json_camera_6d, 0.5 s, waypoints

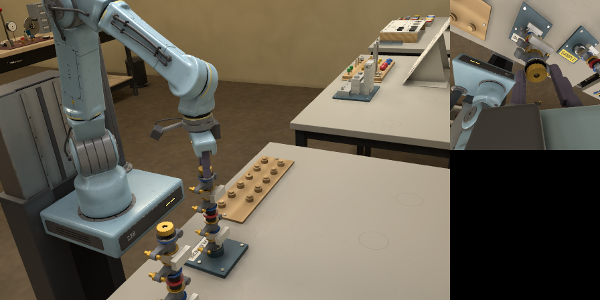R -48 31 921, 9 90 43, 22 40 -89, 37. Base. Camera 666, -9 -90 -43
{"arm": {"position": [-0.048, 0.031, 0.921], "rotation": [0.971, -0.172, 0.163, 0.220, 0.402, -0.889], "gripper": 0.037}, "base": [0.000, 0.000, 0.000]}

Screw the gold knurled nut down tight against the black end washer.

{"arm": {"position": [-0.060, 0.036, 0.912], "rotation": [0.375, -0.429, 0.822, 0.923, 0.089, -0.375], "gripper": 0.037}, "base": [0.000, 0.000, 0.000]}
